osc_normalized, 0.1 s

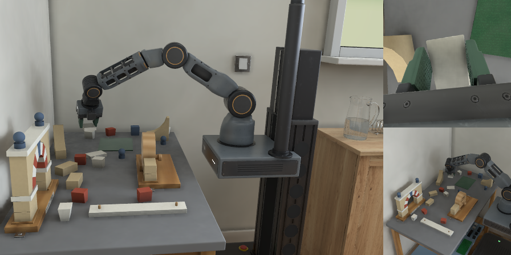R 660 -150 126, 15 -48 -87, -95 -30 -1, 47. Base. Camera 504 1375 510, -18 -95 -25, -98 17 5

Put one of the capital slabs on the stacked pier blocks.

[-0.089, 0.131, 0.057, -0.003, -0.011, -0.046, 0.21, 0.000, 0.000, 0.000]
